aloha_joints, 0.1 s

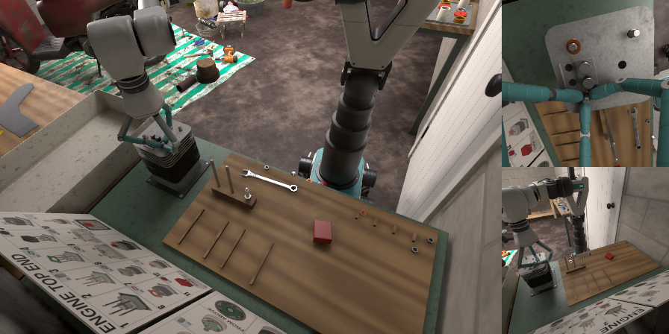R joints 79 81 -72 117 90 -95 -92, 476 -458 146, 0 0 -100, -61 79 0, 10, tips 0 -10 165, 11 6 168, -11 5 167. Torso joints 316. Base. Camera 846 -64 662, -57 -25 -78, -32 94 -7
[1.385, 1.413, -1.257, 2.038, 1.562, -1.654, -1.605, 0.06, 0.000, -0.010, 0.165, 0.011, 0.006, 0.168, -0.011, 0.005, 0.167, 0.316, 0.000, 0.000, 0.000]

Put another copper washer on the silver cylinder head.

[1.385, 1.412, -1.257, 2.037, 1.563, -1.655, -1.605, 0.08, 0.000, -0.012, 0.165, 0.013, 0.007, 0.168, -0.013, 0.006, 0.167, 0.316, 0.000, 0.000, 0.000]
